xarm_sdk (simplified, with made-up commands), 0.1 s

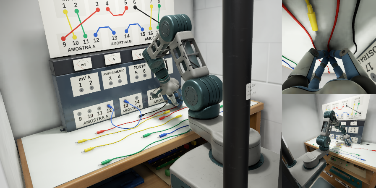R 575 -216 25, 0 -47 -88, 70 -63 33, 6, tips 0 -14 158, 15 0 159, 0 11 157, -11 0 157. Base. Camera -341 549 441, 83 -49 -28, -53 -84 -10
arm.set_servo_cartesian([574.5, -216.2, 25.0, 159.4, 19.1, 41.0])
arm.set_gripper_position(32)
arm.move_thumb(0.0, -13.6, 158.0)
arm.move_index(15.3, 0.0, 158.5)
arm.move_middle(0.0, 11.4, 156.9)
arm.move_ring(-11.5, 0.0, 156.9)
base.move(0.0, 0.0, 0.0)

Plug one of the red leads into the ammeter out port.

arm.set_servo_cartesian([574.7, -217.5, 21.0, 159.4, 19.1, 40.5])
arm.set_gripper_position(0)
arm.move_thumb(0.0, 8.4, 144.0)
arm.move_index(-17.7, 0.0, 136.5)
arm.move_middle(0.0, -17.6, 136.9)
arm.move_ring(16.5, 0.0, 136.8)
